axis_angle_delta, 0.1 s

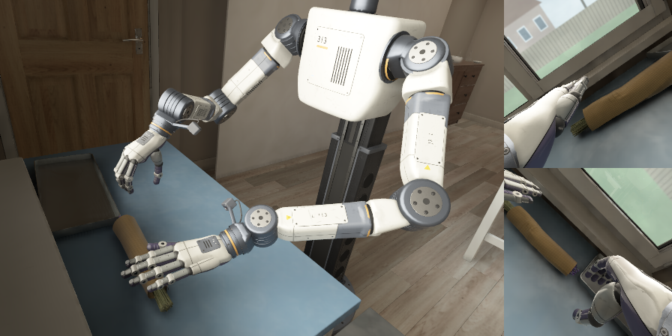R 618 -138 98, 4 0 -100, 99 16 4, 62, tips 15 8 124, 21 85 125, 4 85 125, -13 86 121, -28 88 109. L 678 136 26, 49 -17 -86, -85 11 -51, 29, tips 56 -104 74, 26 -144 97, 4 -153 102, -18 -145 98, -40 -123 85. Base. Camera 895 590 556, -59 -67 -45, -78 61 11

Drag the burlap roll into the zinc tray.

right position: 2.2 5.3 -0.2; rotation: 0.09 -0.56 -0.82 2.7; gripper: 6.2; thumb: 0.0 0.1 0.0; index: 0.0 -0.1 0.0; middle: 0.0 -0.1 0.0; ring: 0.0 -0.1 0.0; little: 0.0 0.0 0.0
left position: -2.8 5.1 1.7; rotation: -0.13 0.07 -0.99 2.6; gripper: 2.9; thumb: 0.0 0.0 0.0; index: 0.0 0.0 0.0; middle: 0.0 -0.1 0.0; ring: 0.0 0.0 0.0; little: 0.0 0.0 0.0
base: 0.0 0.0 0.0
